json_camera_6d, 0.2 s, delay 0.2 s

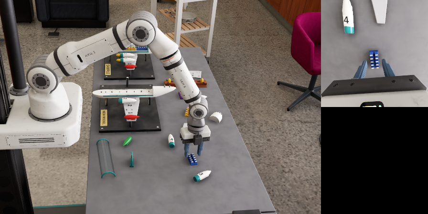R 132 188 1595, -5 83 55, 97 -9 21, 44. Base. Camera 1073, 5 -83 -55
{"arm": {"position": [0.132, 0.188, 1.595], "rotation": [-0.226, -0.550, 0.804, 0.973, -0.087, 0.214], "gripper": 0.044}, "base": [0.000, 0.000, 0.000]}

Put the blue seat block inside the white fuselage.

{"arm": {"position": [0.131, 0.195, 1.601], "rotation": [-0.229, -0.549, 0.804, 0.972, -0.090, 0.215], "gripper": 0.044}, "base": [0.000, 0.000, 0.000]}
